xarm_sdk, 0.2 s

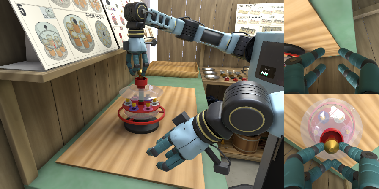R 591 -206 258, 0 0 -100, -24 97 0, 22, tips 18 -19 130, 19 19 131, -19 6 126, -19 -6 126. L 609 151 146, 43 -52 -74, 77 64 0, 24, tips 18 20 131, 19 -20 131, -19 -20 131, -19 21 131. Base. Camera 731 470 427, -22 -91 -36, -97 23 -1
right.set_servo_cartesian([591.2, -206.3, 257.5, -180.0, 0.1, -166.1])
right.set_gripper_position(166)
right.move_thumb(18.2, -18.8, 130.3)
right.move_index(18.6, 19.1, 130.9)
right.move_middle(-18.6, 6.0, 126.4)
right.move_ring(-18.6, -5.9, 126.5)
left.set_servo_cartesian([609.5, 151.4, 145.9, -179.9, 42.5, 129.8])
left.set_gripper_position(186)
left.move_thumb(18.5, 20.3, 130.6)
left.move_index(18.6, -20.4, 130.8)
left.move_middle(-18.6, -19.9, 131.1)
left.move_ring(-18.6, 20.7, 131.0)
base.move(0.0, 0.0, 0.0)

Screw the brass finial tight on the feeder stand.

right.set_servo_cartesian([589.8, -217.4, 258.1, -179.9, 0.0, -201.6])
right.set_gripper_position(52)
right.move_thumb(18.4, -3.7, 124.6)
right.move_index(18.6, -4.9, 120.8)
right.move_middle(-18.6, -1.6, 122.9)
right.move_ring(-18.6, 1.8, 122.9)
left.set_servo_cartesian([609.2, 151.3, 146.0, -179.9, 42.4, 129.8])
left.set_gripper_position(185)
left.move_thumb(18.5, 19.9, 130.7)
left.move_index(18.6, -20.2, 130.7)
left.move_middle(-18.6, -20.3, 131.2)
left.move_ring(-18.6, 20.8, 131.0)
